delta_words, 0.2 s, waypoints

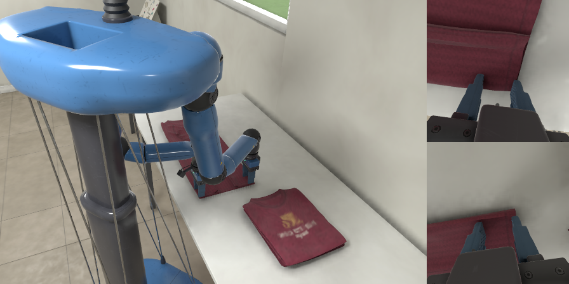R 178 1025 1214, 1 100 0, 38 -1 -93, 43. L -46 1025 1122, -1 100 0, 38 0 -92, 44. Base. Camera 1050, 1 56 83, 100 -2 0

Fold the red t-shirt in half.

R left 1 down 7 away 1 tipaway 0 L down 7 tipaway 0 B500500500
